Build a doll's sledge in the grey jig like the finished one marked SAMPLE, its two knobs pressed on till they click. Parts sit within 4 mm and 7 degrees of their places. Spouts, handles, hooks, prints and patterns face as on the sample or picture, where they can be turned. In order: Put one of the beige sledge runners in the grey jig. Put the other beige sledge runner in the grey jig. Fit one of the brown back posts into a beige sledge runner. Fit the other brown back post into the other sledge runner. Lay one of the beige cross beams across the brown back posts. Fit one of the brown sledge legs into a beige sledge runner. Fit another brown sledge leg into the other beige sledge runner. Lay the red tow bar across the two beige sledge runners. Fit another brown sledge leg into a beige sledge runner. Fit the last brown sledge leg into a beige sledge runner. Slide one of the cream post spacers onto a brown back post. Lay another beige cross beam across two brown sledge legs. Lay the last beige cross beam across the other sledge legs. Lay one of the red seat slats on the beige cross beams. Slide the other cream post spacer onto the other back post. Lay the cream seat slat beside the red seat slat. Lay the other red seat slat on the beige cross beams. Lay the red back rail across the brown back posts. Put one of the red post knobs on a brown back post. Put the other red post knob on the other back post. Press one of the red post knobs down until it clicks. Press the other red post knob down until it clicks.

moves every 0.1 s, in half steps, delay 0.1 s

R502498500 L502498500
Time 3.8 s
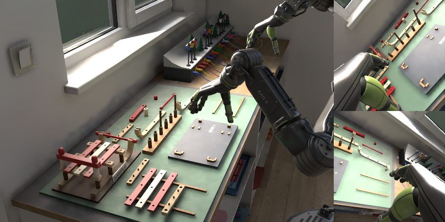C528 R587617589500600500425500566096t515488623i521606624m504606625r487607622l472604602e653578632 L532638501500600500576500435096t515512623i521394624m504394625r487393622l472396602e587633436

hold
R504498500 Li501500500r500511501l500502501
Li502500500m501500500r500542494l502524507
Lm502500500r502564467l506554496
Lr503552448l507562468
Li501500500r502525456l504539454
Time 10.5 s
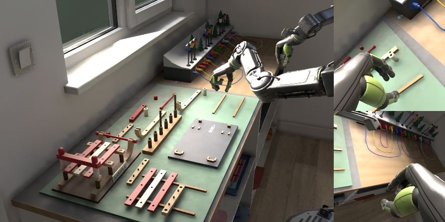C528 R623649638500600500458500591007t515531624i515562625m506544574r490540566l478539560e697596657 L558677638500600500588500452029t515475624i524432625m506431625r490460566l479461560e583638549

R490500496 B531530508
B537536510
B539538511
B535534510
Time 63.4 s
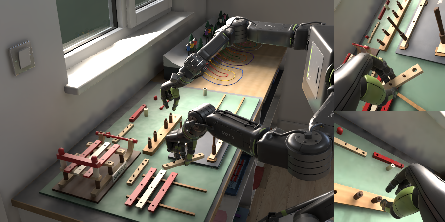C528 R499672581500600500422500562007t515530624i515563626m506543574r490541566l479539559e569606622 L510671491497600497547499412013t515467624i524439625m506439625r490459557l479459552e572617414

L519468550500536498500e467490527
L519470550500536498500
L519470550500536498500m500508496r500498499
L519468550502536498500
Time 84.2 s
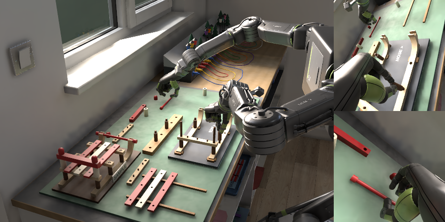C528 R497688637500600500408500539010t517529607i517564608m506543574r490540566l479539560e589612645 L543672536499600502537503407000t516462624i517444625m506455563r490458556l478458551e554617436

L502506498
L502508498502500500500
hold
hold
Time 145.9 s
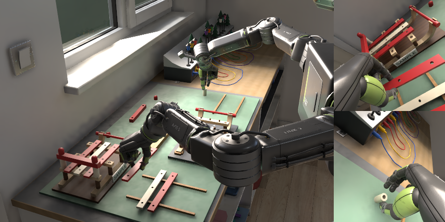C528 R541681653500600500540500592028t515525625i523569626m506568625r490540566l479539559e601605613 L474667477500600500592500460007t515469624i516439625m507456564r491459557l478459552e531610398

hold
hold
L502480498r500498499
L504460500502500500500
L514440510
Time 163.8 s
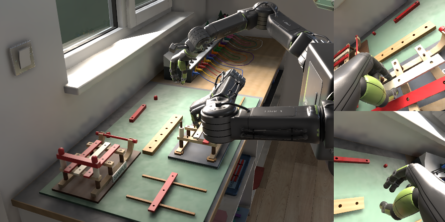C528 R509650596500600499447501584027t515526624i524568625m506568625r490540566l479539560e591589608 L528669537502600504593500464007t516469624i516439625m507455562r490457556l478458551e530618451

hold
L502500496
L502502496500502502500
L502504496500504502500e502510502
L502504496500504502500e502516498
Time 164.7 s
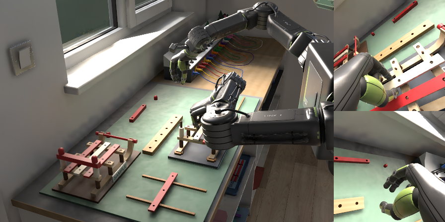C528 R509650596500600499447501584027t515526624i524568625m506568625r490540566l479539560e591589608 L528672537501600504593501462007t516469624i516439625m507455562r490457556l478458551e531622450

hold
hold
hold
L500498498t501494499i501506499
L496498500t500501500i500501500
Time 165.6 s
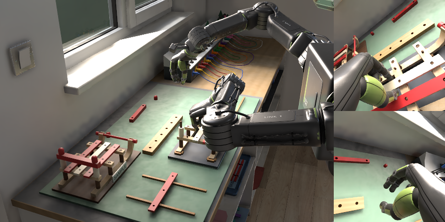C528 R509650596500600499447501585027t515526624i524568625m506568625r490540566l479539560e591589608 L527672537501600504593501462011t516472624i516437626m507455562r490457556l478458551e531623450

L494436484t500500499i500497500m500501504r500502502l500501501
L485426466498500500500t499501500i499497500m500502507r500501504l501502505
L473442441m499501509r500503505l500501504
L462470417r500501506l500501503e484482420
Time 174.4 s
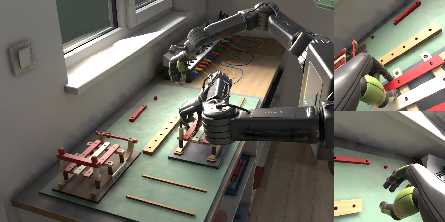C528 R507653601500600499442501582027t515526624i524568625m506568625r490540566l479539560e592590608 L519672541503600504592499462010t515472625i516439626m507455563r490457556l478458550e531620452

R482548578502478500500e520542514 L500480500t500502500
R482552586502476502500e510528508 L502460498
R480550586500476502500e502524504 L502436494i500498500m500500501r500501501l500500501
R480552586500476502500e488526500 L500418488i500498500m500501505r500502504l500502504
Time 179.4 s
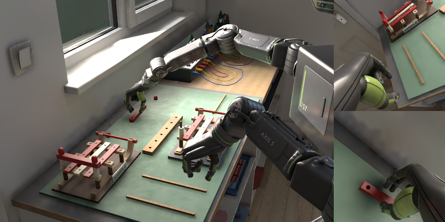C528 R463686603500600500406500534027t515526624i524568625m506568625r490540566l479539560e556608596 L517649439500600499595500469018t515476624i515430626m506456574r490460566l479460559e572607361

R502520498i500495500m500495500
Rt500504500i500494500m500495500
R502500498500500500500t500504500i500495500m500495500
Rt500499500i500499500m500494500
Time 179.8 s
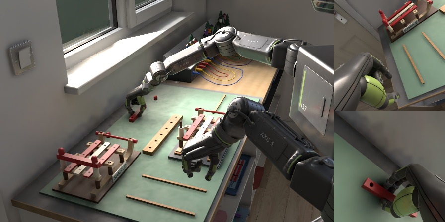C528 R463690603500600500406500534016t515531625i524561626m506562626r490540566l479539560e555610595 L517649439500600499595500469018t515476624i515430626m506456574r490460566l479460559e572607361

Rt501505499i499498499m500498499
Rt502512496i499495498m500496497r500500498l500501498
R504496498t502519494i498492497m499494496r500500497l501500497
R506484492500504500500t502518494i499492497l501501497
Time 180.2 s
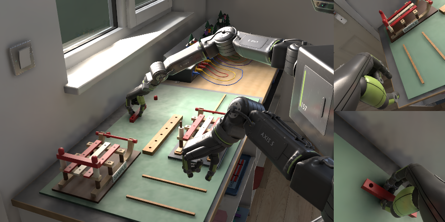C528 R463690603500600500406500534014t515531624i524560625m506560625r490540565l478539559e555610595 L517649439500600499595500469018t515476624i515430626m506456574r490460566l479460559e572607361

R512470484500510500500i498491497m499492497r500500497l501501497
R525466469500518500500i499491497r500500497
R535468457500526500500l500500498e520488516
R541468449500532500500r500500497l500500498
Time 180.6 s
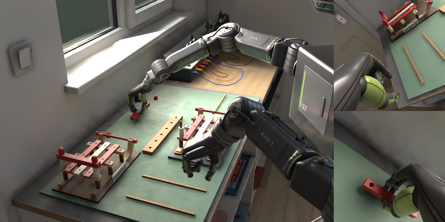C528 R466685598500600500410500543013t515532624i524560625m506560625r490540561l479540555e557607597 L517649439500600499595499468018t515476624i515430626m506456574r490460566l479460559e572607361

R543466443500536500500
R545464441500536500500r500501497l500501498
R545464441500536500500
R545464441500536500500
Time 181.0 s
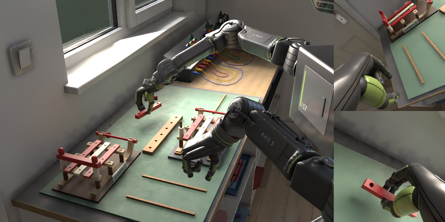C528 R475678586499600500424500565013t515532624i524560625m506560625r490541558l479541553e561604600 L517649439500600499595500469018t515476624i515430626m506456574r490460566l479460559e572607361

R545466439500536498500r499501498l500501498
R545466439498536498500
R545466439498536498500
R547468439500536498500r500502499
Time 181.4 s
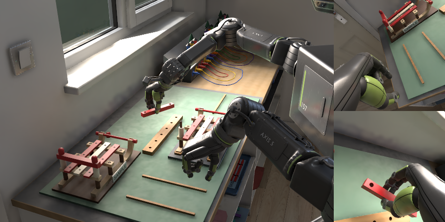C528 R484670573498600500445499584013t515532624i524560625m506560625r490542556l478542551e558601598 L517649439500600499595499469018t515476624i515430626m506456574r490460566l479460559e572607361

R547468439500536498500e467476467
R545466439498536498500e467468463
R545466439498536496500e467474461
R547468439500536496500e467482461
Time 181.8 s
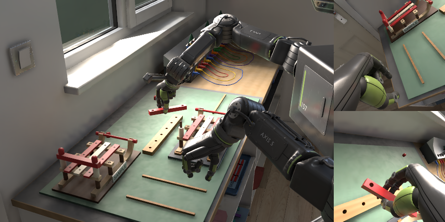C528 R494663560498600500470499595013t515532624i524560625m506560625r490543556l478542551e552596592 L517649439500600499595499469018t515476624i515430626m506456574r490460566l479460559e572606361

R547466439500536498500e467474455
R547468439498538498500e471458451
R547468439498538498500e475448445
R547466439498536496500e479446444
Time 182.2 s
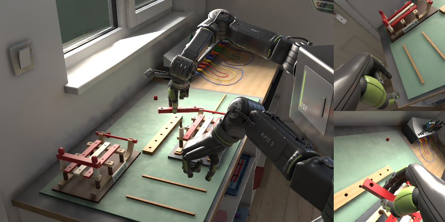C528 R503656547498600500498500600013t515532624i524560625m506560625r490543556l478542551e545590583 L517649439500600499595500469018t515476624i515430626m506456574r490460566l479460559e572606361

R547466441498536496500e483448444
R545468441498536498500e487452444
R545472441498536498500e489458444
R539494449498532498500e487476452
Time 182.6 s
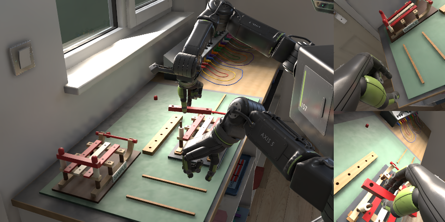C528 R513649534498600501525500597013t515532624i524560625m506560625r490543556l478542551e542579571 L517649439500600499595499469018t515476624i515430626m506456574r490460566l479460559e572607361

R531520459498526498500
R518534476498514498500
R506532492t501516495
R504520500
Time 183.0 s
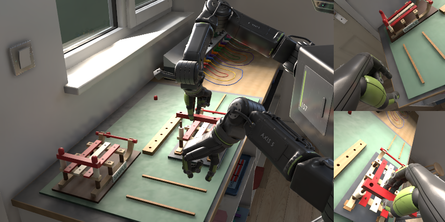C528 R518654526499600501539500592013t515532624i524560625m506560625r490543556l478542551e539577563 L517649439500600499595500469018t515476624i515430626m506456574r490460566l479460559e572606361

hold
hold
hold
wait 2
R500498502
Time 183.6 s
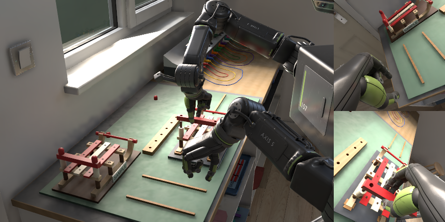C528 R518655527499600500539500592013t514532624i524560625m506560625r490543556l478542551e538578563 L517649439500600499595500469018t515476624i515430626m506456574r490460566l479460559e572606361

hold
hold
R502498502
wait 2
R502502500500502498500
R502504500500504498500
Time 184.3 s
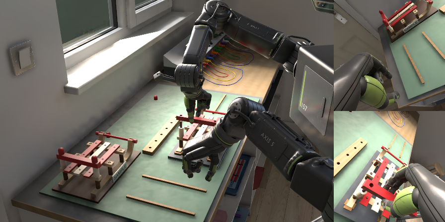C528 R518655527499600500539500592013t514532624i524560625m506560625r490543556l478542551e538579563 L517649439500600499595500469018t515476624i515430626m506456574r490460566l479460559e572606361

R500504500
R500504502500502500500
R502504502
R502504500
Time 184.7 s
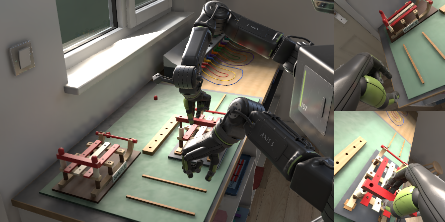C528 R518657527501600500541499591013t514532624i524560625m506560625r490543556l478542551e537580563 L517649439500600499595500469018t515476624i515430626m506456574r490460566l479460559e572606361

R502506500
R502506500
R502504500
hold
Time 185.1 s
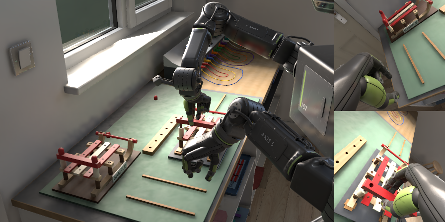C528 R518658527501600500541500591013t514532624i524560625m506560625r490543556l478542551e537580563 L517649439500600499595500469018t515476624i515430626m506456574r490460566l479460559e572606361

R502498502
hold
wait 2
R502510500
R502522500502502500500
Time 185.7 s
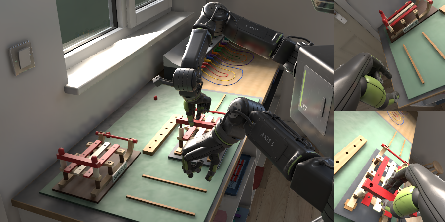C528 R518659527501600500541500591013t514532624i524560625m506560625r490543556l478542551e537580563 L517649439500600499595500469018t515476624i515430626m506456574r490460566l479460559e572606361

R502522500
R502514500500500500500
hold
hold
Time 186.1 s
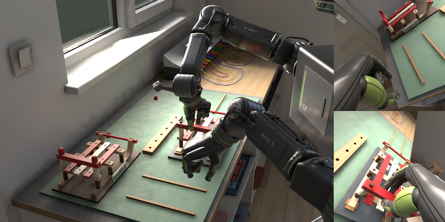C528 R518663527501600501542499591013t514532624i524560625m506560625r490543556l478542551e536583562 L517649439500600499595500469018t515476624i515430626m506456574r490460566l479460559e572606361

Rt501513496i498493498m500494497
Rt500504499i499498499m500498499
Rt500499500i500501500m500501500
Rt500497500i501503500m500503500
Rt500495500i501505500m500505500
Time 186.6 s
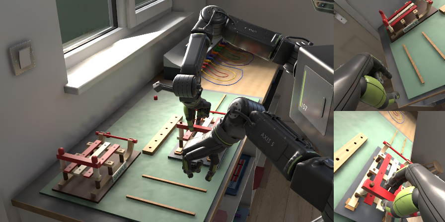C528 R518663527501600501542499591016t514531624i524561625m506562625r490543556l478542551e536583562 L517649439500600499595500469018t515476624i515430626m506456574r490460566l479460559e572606361

hold
Rt500498500i500503500m500503500r500499502l500499501
Rt501500500i499502500r500496504l501497503
Rr500499505l501498505
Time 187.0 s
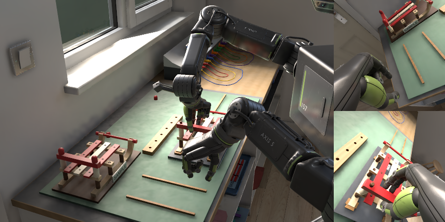C528 R518663527501600501542499591024t514527624i524566625m506566625r490543557l478541551e536583562 L517649439500600499595500469018t515476624i515430626m506456574r490460566l479460559e572606361

Rr500499503
R502496502r500501505l500500502
R500480502l500500503
R498460502500498500500
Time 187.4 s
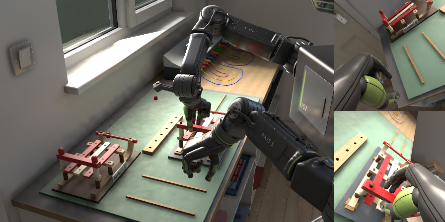C528 R518663527501600501542499591024t515527624i523567625m506566625r490541562l479539556e536583562 L517649439500600499595500469018t515476624i515430626m506456574r490460566l479460559e572606361

R490442506500492500500r500500502l500500503
R476436512500484500500t500498500i500502500m500502500e518466506
R458460519500476500500r500499501
R443492525500468500500r500499501
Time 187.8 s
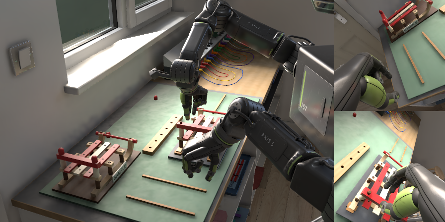C528 R513651529501600501534499594026t515526624i523567625m506567625r490541565l478539559e539577564 L517649439500600499595500469018t515476624i515430626m506456574r490460566l479460559e572607361

R439516527500464500500l501500501
R439524529500464502500
R439526529500464502500
R439528527500464502500
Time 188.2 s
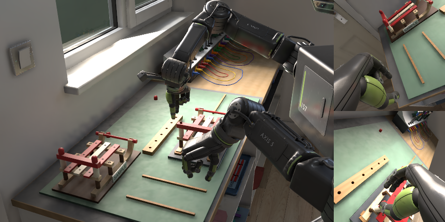C528 R500654535501600501507499600028t515525624i523568625m506568625r490540566l479539560e539579565 L517649439500600499595500469018t515476624i515430626m506456574r490460566l479460559e572607361

R439528527500464502500
R439526527500464502500
R437528527500464502500
R437528525500464502500e496532514
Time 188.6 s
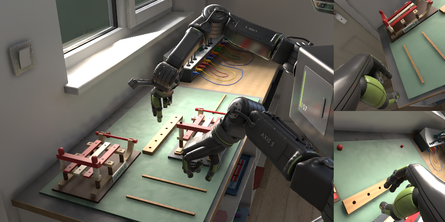C528 R486661541501600501480499598028t515525624i523569625m506568625r490540566l479539560e538583568 L517649439500600499595500469018t515476624i515430626m506456574r490460566l479460559e572607361

R439528527500464502500e498534518
R439526527498464502500e500536520
R437526527498464502500e500540518
R437528527500464502500e498538512
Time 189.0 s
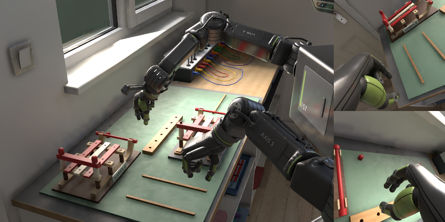C528 R472667547501600500454500589028t515525624i523569625m506568625r490540566l479539560e538590571 L517649439500600499595500469018t515476624i515430626m506456574r490460566l479460559e572606361

R439528525500464502500e498528506
R439526525498464502500
R439526527498464502500
R437526525500464502500
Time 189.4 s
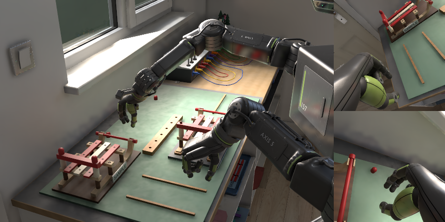C528 R458673554501600500431500573028t515525624i523569625m506568625r490540566l479539560e537597573 L517649439500600499595500469018t515476624i515430626m506456574r490460566l479460559e572607361

R437526525500464502500
R440528523498464502500
R446524521498466502500
R454520517498472502500
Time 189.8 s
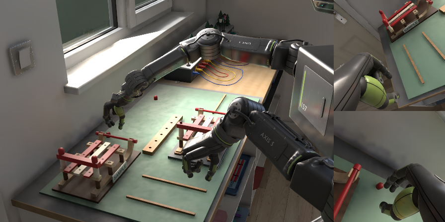C528 R445680560501600500414500552028t515525624i523569625m506568625r490540566l479539560e535604570 L517649439500600499595500469018t515476624i515430626m506456574r490460566l479460559e572607361

R468520511498480502500
R482520508500488502500
R492510504
hold
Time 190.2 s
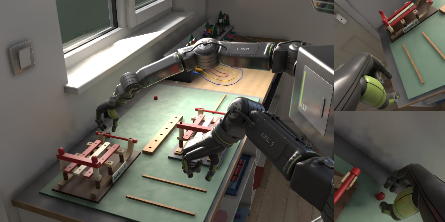C528 R438684563501600501408500540028t515525624i523569625m506568625r490540566l479539560e533612566 L517649439500600499595500469018t515476624i515430626m506456574r490460566l479460559e572607361

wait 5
R502496498
hold
hold
hold
R504510498500498500500
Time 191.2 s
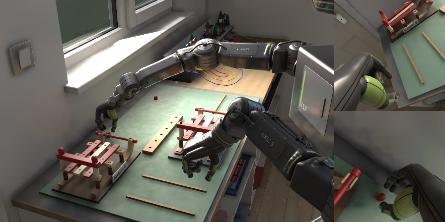C528 R438684562500600500408500540028t515525624i523569625m506568625r490540566l479539560e533612565 L517649439500600499595500469018t515476624i515430626m506456574r490460566l479460559e572607361

R502522498t500505500i500496500m500495500
R502526498
R502522498i500496500m500495500
R504512498t500504500i500495500m500495500
